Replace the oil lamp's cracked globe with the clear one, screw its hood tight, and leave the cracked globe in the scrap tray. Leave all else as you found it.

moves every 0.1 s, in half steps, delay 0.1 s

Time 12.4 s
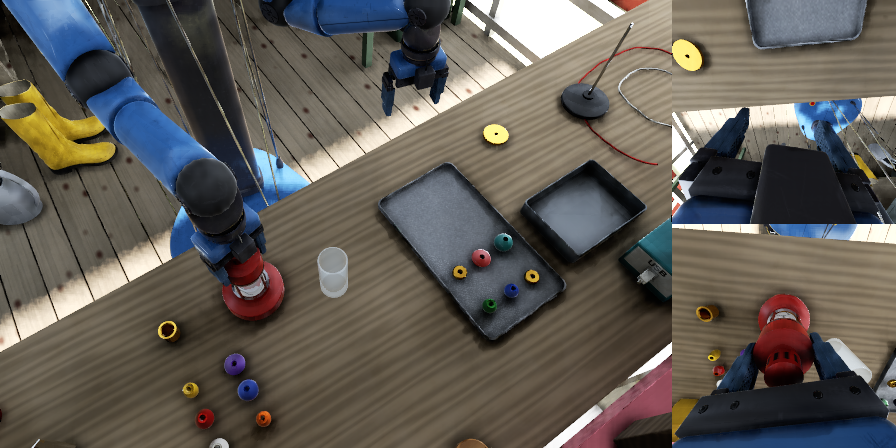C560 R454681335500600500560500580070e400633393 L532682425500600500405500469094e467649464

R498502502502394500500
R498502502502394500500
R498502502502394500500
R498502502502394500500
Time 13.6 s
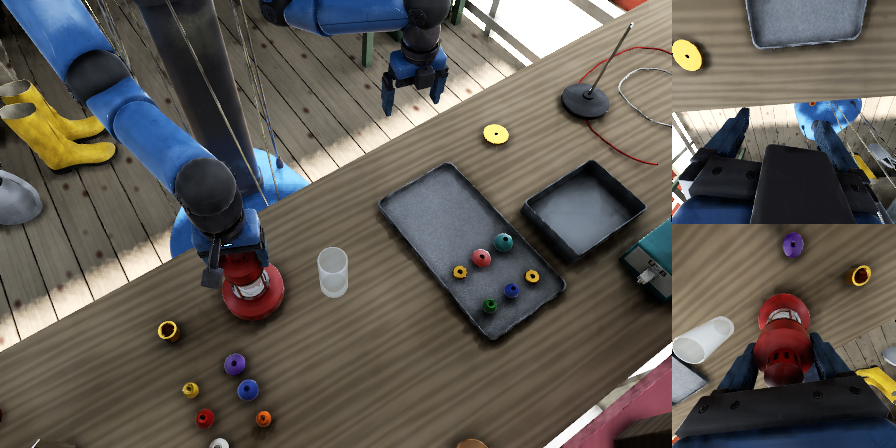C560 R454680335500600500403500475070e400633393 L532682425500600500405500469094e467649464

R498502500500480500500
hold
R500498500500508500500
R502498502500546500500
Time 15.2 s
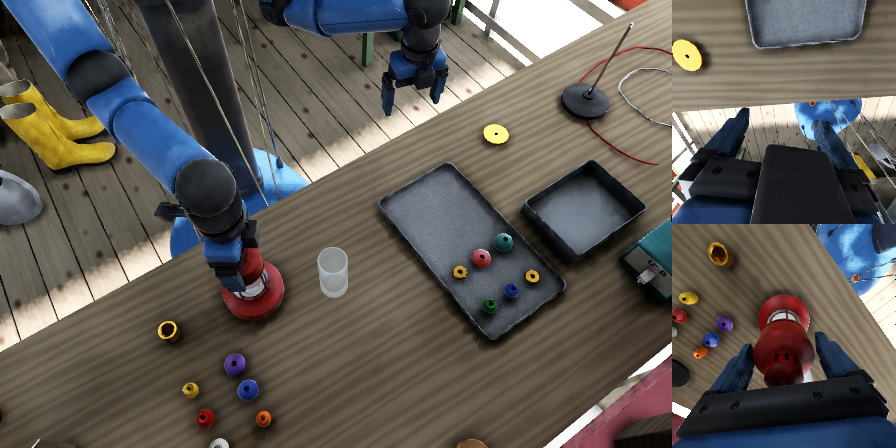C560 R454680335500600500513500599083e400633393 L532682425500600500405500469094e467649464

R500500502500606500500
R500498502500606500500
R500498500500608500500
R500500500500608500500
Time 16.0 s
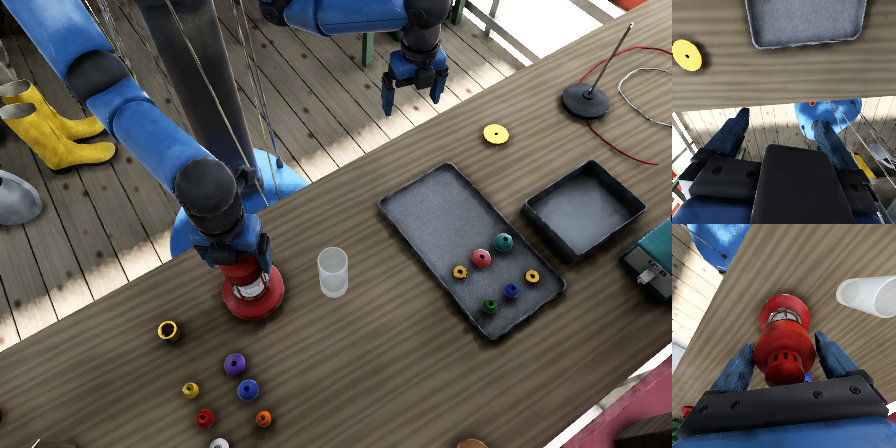C560 R454680335500600500598500478083e400633393 L532682425500600500405500469094e467649464

R500500500500600500500
R500500500500562500500
hold
R500500500500502500500
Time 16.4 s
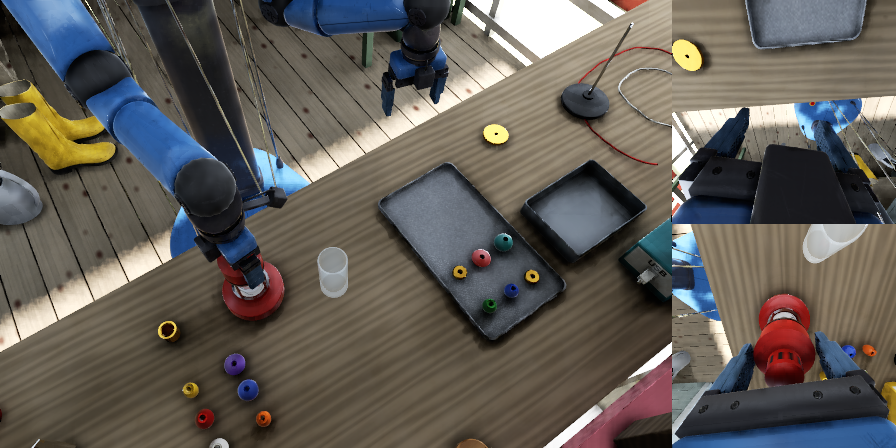C560 R454680335500600500562500422083e400633393 L532682425500600500405500469094e467649464

R500500502500500500479
hold
hold
hold
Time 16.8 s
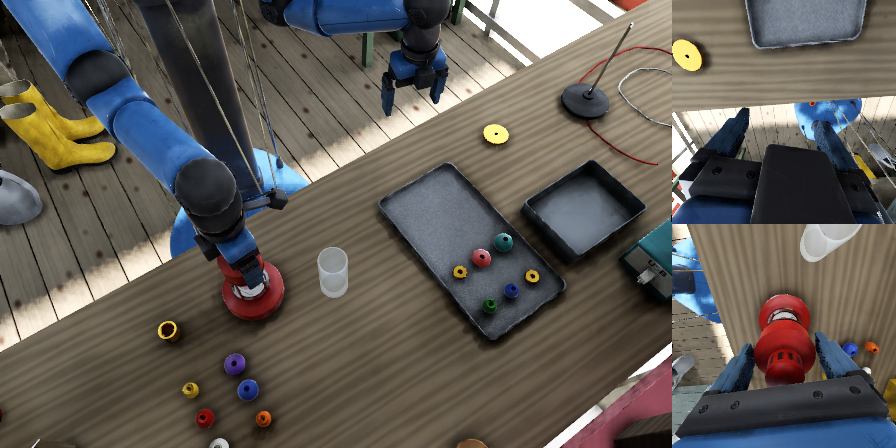C560 R454680335500600500561500421083e400633393 L532682425500600500405500469094e467649464

hold
hold
hold
hold
R498500502500454500500
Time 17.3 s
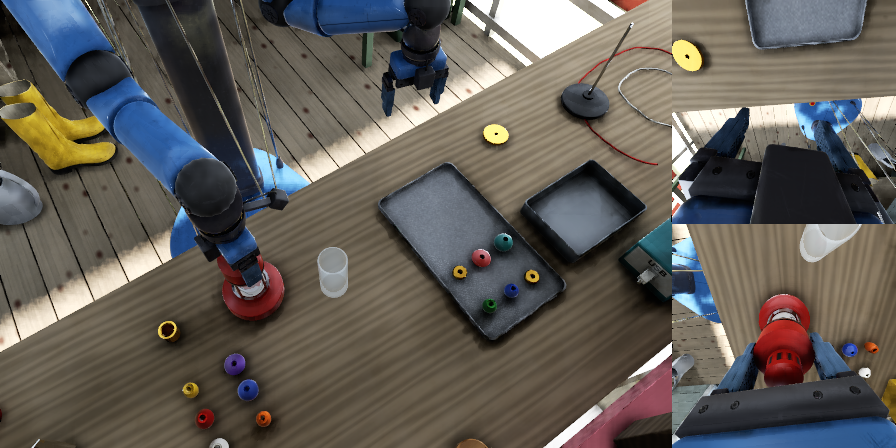C560 R454680335500600500561500421071e400633393 L532682425500600500405500469094e467649464

R498500502500408500500
R498500502500392500500
R498500502500392500500
R498500500500392500500
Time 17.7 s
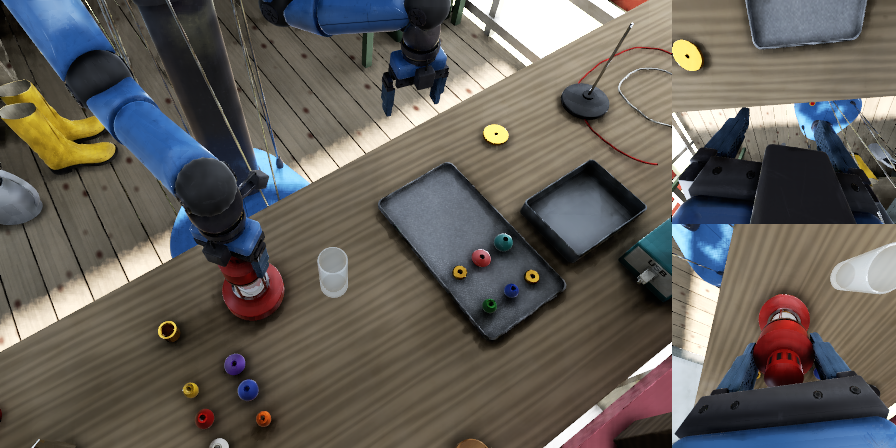C560 R454680335500600500597500475071e400633393 L532682425500600500405500469094e467649464

R498500500500392500500
R500500502500392498500
R500500502500392498500
R500500502500392500500
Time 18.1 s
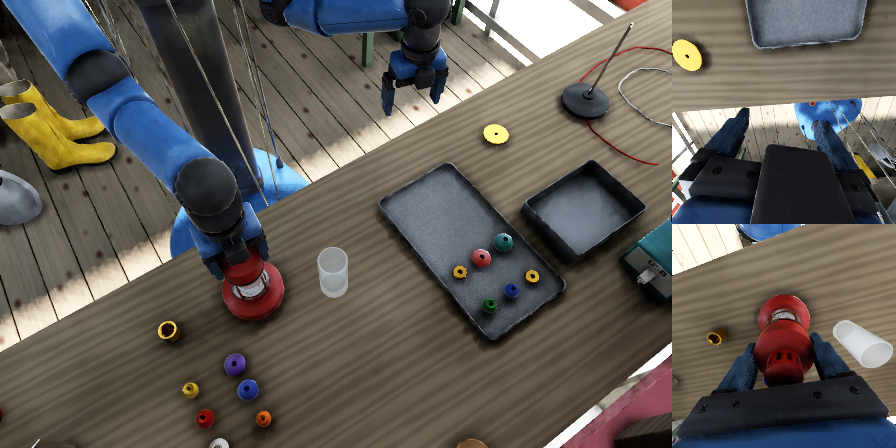C560 R454680335500600500583500555071e400633393 L532682425500600500405500469094e467649464

R500500502502394500500
R500500502502394498500
R500500502502392498500
R500500502502392500500
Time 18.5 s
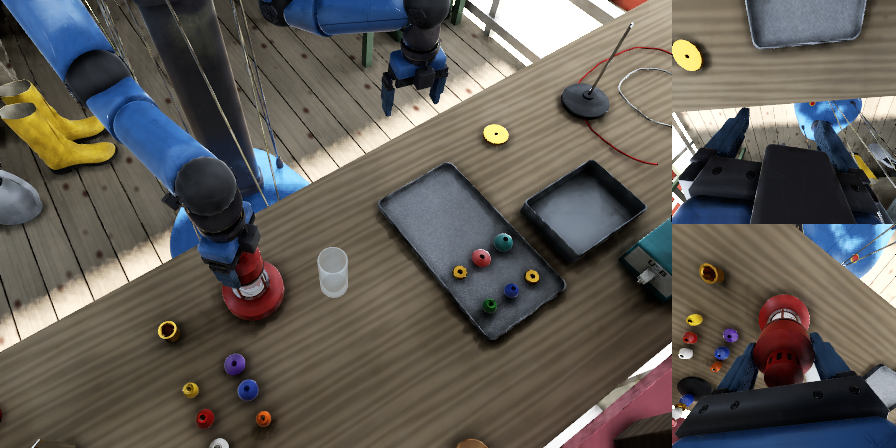C560 R454680335500600500516500599071e400633393 L532682425500600500405500469094e467649464

R500500502502392500500
R500500502502394500500
R500500502502394500500
R500500502502392500500
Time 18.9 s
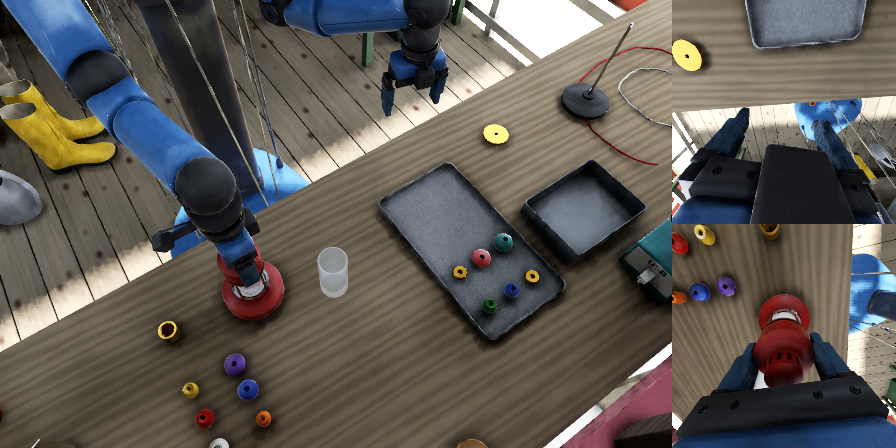C560 R454680335500600500438500578071e400633393 L532682425500600500405500469094e467649464

R500500502502392500500
R500500502502392500500
R498500502502394500500
R498500502502394500500
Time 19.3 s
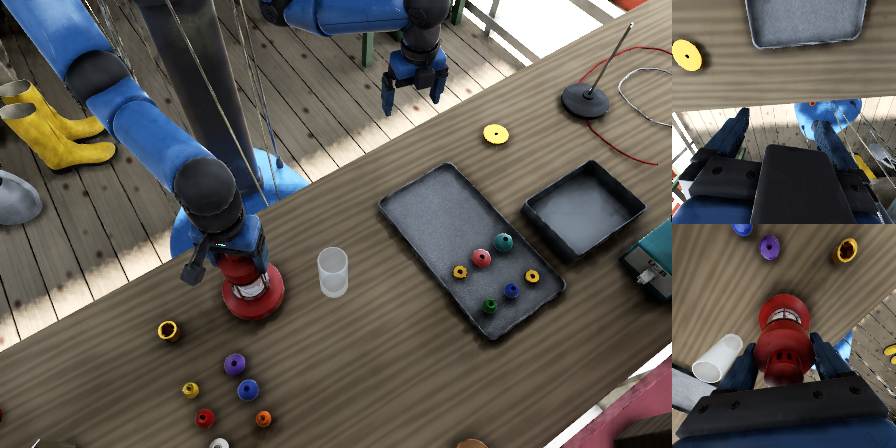C560 R454680335500600500400500506071e400633393 L532682425500600500405500469094e467649464

R498500502500400500514
R500502502500438500512
hold
hold
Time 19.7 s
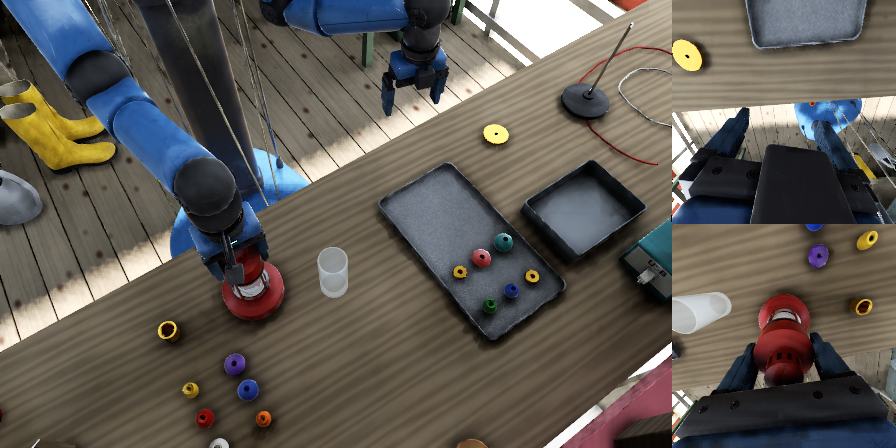C560 R454680335500600500413500450071e400633393 L532682425500600500405500469094e467649464

hold
R500498500500500500500
R500498500500508500500
R500498500500546500500
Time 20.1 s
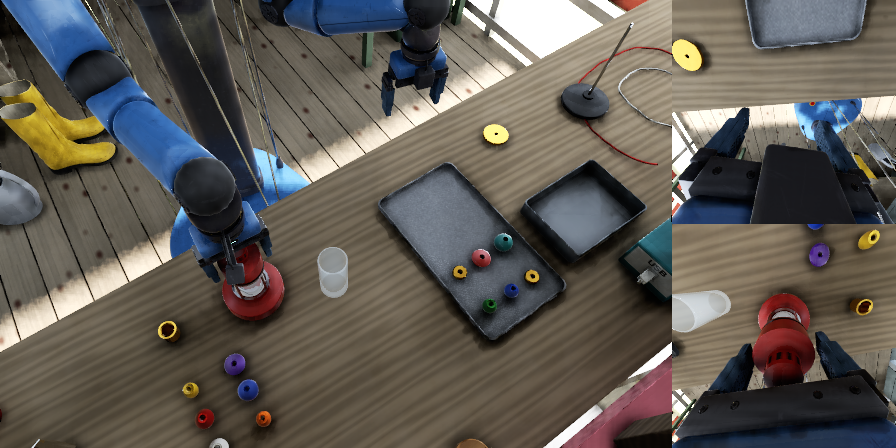C560 R454680335500600500413500451084e400633393 L532682425500600500405500469094e467649464

R500498500500586500500
R500498500500604500500
R500498500500608502500
R500500500500608502500
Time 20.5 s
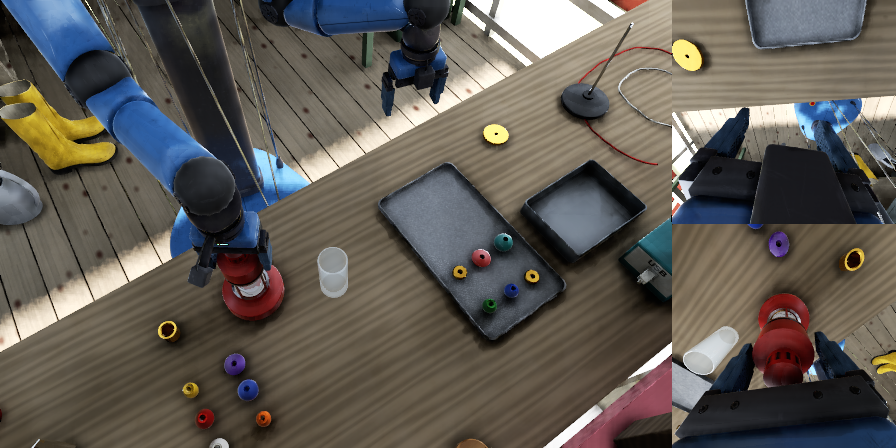C560 R454680335500600500401500514083e400633393 L532682425500600500405500469094e467649464

R500500500500608500500
R500500500500606500500
R498498500500606500500
R500498500500608500500
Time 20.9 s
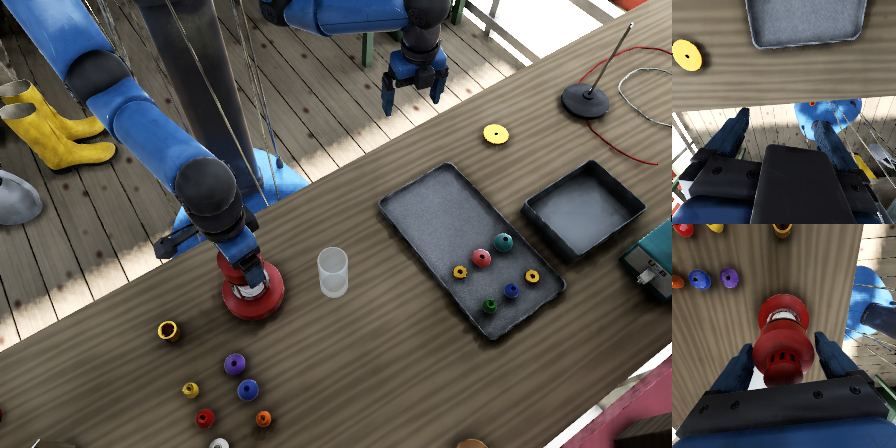C560 R454680335500600500443500582083e400633393 L532682425500600500405500469094e467649464

R500500500500608500500
R500498500500608500500
R500498500500608500500
R500500500500606500500
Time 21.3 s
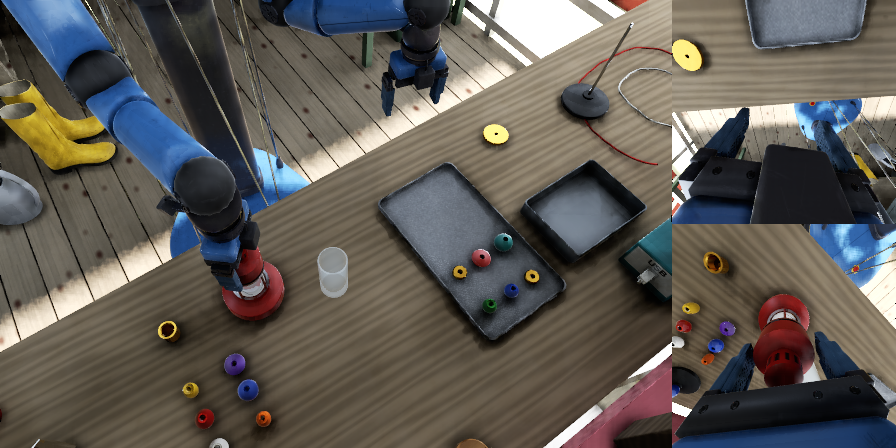C560 R454680335500600500524500597083e400633393 L532682425500600500405500469094e467649464

R500500502500598500479
R500498502500562500500
hold
R500500500
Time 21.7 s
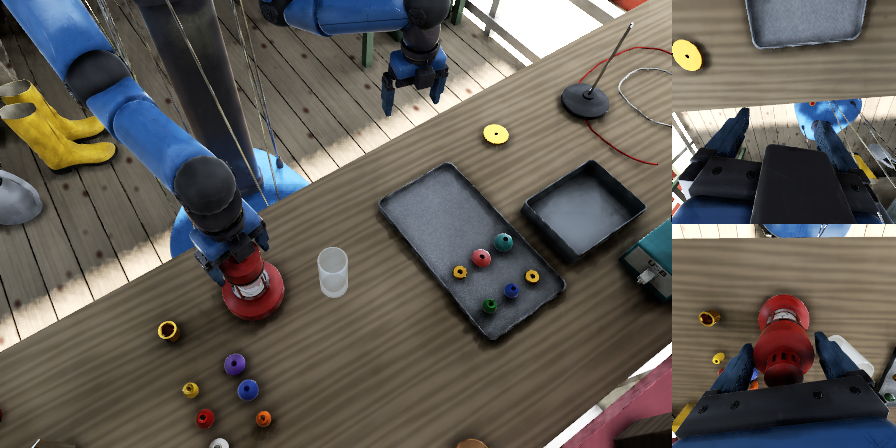C560 R454680335500600500573500568083e400633393 L532682425500600500405500469094e467649464

hold
hold
hold
hold
